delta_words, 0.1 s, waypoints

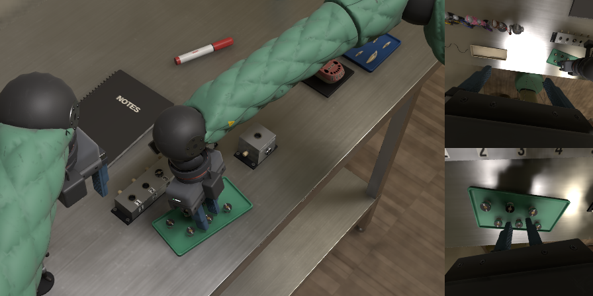R 14 1122 688, 22 97 -13, 49 0 87, 28. L -178 841 515, 0 100 0, 72 0 70, 110. Camera 1147, 3 80 60, 100 -4 0

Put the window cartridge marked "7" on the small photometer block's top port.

R right 0 tipaway 0 close 28 L right 0 tipaway 0
